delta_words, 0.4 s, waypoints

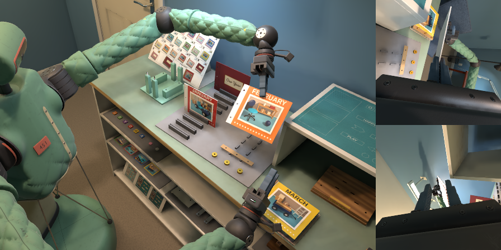R 274 763 614, 54 -50 68, 37 86 34, 31. L 267 642 873, -7 62 -78, -48 -71 -52, 1. Base. Camera 1758, 1 67 74, 100 -1 0

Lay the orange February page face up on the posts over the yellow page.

R left 4 up 18 away 19 tipaway 4 ccw 1 tipright 3 L right 26 down 4 near 65 tipnear 8 ccw 1 tipleft 6 close 1 B500500500
